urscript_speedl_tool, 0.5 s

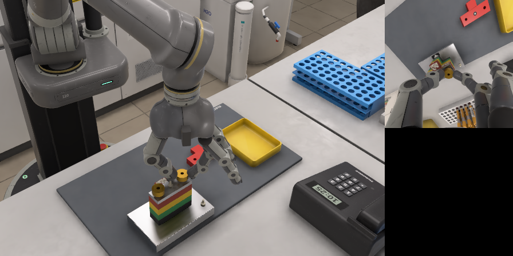R -9 636 624, 0 100 0, 99 0 14, 17, tips 0 -22 175, 30 99 175, 0 19 177, -30 99 175. Base. Camera 769, 1 65 76, 100 -2 0

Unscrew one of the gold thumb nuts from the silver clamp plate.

speedl(in_tool([0.000, 0.000, 0.000, 0.00, 0.00, 0.64]), a=5)
rq_move(248)
set_thumb([0.000, -0.025, 0.009])
set_index([0.000, 0.000, 0.000])
set_middle([0.000, 0.036, 0.014])
set_ring([0.000, 0.000, 0.000])
set_base([0.000, 0.000, 0.000])
